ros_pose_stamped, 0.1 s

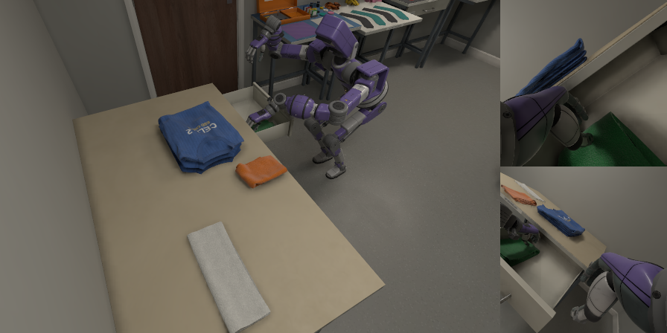R 552 -285 902, 20 4 -98, 96 20 21, 52, tips 15 13 124, 21 80 126, 4 81 125, -13 81 121. L 771 56 707, 37 0 -93, -93 0 -37, 26, tips 15 -26 124, 21 -67 125, 4 -67 125, -13 -68 122. Base. Camera 1366 1096 1697, -34 -59 -73, -88 48 2
right_pose: {position: {x: 0.5520, y: -0.2849, z: 0.9015}, orientation: {x: 0.626, y: 0.773, z: 0.081, w: 0.066}}
right_gripper: {position: 0.0519}
right_thumb: {thumb_x: 0.0147, thumb_y: 0.0134, thumb_z: 0.1242}
right_index: {index_x: 0.0214, index_y: 0.0802, index_z: 0.1257}
right_middle: {middle_x: 0.0035, middle_y: 0.0806, middle_z: 0.1253}
right_ring: {ring_x: -0.0127, ring_y: 0.0807, ring_z: 0.1213}
left_pose: {position: {x: 0.7713, y: 0.0559, z: 0.7067}, orientation: {x: -0.693, y: 0.696, z: -0.135, w: 0.135}}
left_gripper: {position: 0.0257}
left_thumb: {thumb_x: 0.0150, thumb_y: -0.0264, thumb_z: 0.1243}
left_index: {index_x: 0.0212, index_y: -0.0671, index_z: 0.1255}
left_middle: {middle_x: 0.0039, middle_y: -0.0672, middle_z: 0.1250}
left_ring: {ring_x: -0.0128, ring_y: -0.0677, ring_z: 0.1216}
base: {forward: 0.0000, left: 0.0000, turn_left: 0.000}

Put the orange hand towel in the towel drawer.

right_pose: {position: {x: 0.5518, y: -0.2848, z: 0.9014}, orientation: {x: 0.626, y: 0.773, z: 0.081, w: 0.066}}
right_gripper: {position: 0.0522}
right_thumb: {thumb_x: 0.0148, thumb_y: 0.0136, thumb_z: 0.1243}
right_index: {index_x: 0.0214, index_y: 0.0799, index_z: 0.1257}
right_middle: {middle_x: 0.0036, middle_y: 0.0802, middle_z: 0.1253}
right_ring: {ring_x: -0.0126, ring_y: 0.0805, ring_z: 0.1214}
left_pose: {position: {x: 0.7749, y: 0.0561, z: 0.7068}, orientation: {x: -0.690, y: 0.692, z: -0.152, w: 0.150}}
left_gripper: {position: 0.0268}
left_thumb: {thumb_x: 0.0153, thumb_y: -0.0265, thumb_z: 0.1243}
left_index: {index_x: 0.0212, index_y: -0.0678, index_z: 0.1255}
left_middle: {middle_x: 0.0039, middle_y: -0.0680, middle_z: 0.1250}
left_ring: {ring_x: -0.0128, ring_y: -0.0685, ring_z: 0.1216}
base: {forward: 0.0000, left: 0.0001, turn_left: 0.000}
